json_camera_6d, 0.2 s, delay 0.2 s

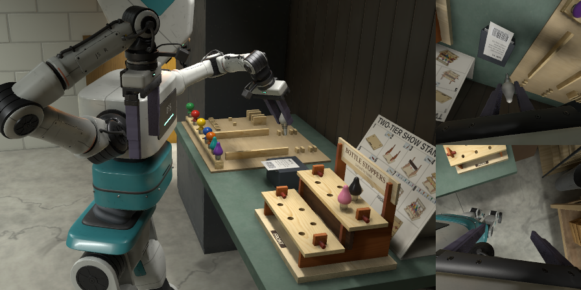R -161 -9 1124, -2 93 37, -17 36 -92, 128. L 232 -87 1772, 44 69 58, -71 -13 69, 34. Base. Camera 786, 2 -93 -37
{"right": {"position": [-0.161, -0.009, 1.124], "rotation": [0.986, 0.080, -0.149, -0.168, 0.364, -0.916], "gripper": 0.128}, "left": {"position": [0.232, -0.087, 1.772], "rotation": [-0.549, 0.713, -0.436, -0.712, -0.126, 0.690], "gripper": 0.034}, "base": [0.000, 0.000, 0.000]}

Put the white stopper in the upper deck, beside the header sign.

{"right": {"position": [-0.161, -0.009, 1.124], "rotation": [0.986, 0.080, -0.149, -0.168, 0.365, -0.916], "gripper": 0.128}, "left": {"position": [0.256, -0.060, 1.677], "rotation": [-0.646, 0.684, -0.339, -0.607, -0.192, 0.771], "gripper": 0.000}, "base": [0.000, 0.000, 0.000]}
